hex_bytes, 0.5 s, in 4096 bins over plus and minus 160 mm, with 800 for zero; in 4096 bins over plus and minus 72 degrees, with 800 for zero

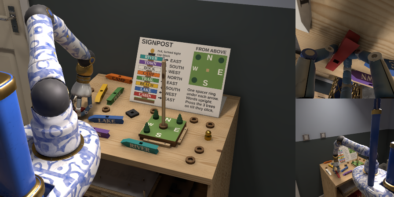R -318 886 1378, -20 95 -22, 85 6 -53, 16, tips 0 -23 146, 6 11 141, -6 11 141. Base. Camera 1666, -1 51 86, 100 2 0

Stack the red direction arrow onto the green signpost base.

7DB803799800800800FE38008148097F57FC80D8117FA803800800800
